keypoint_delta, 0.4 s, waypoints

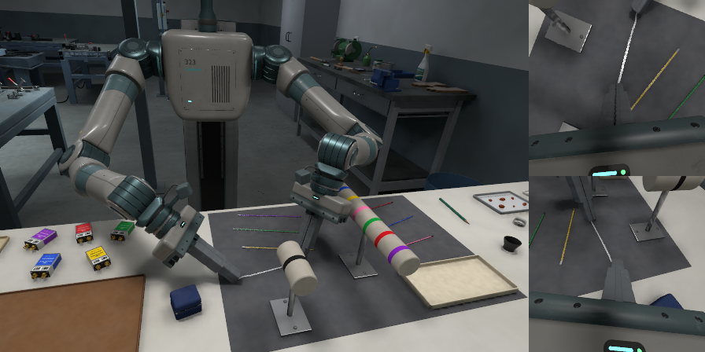R -40 495 501, 77 63 -10, -14 0 -99, 0. L 109 497 565, -24 94 -24, -72 0 70, 1. Camera 1314, 2 46 89, 100 -5 0

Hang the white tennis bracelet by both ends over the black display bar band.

R501496501500500505498500496 L499496500503499495497499502
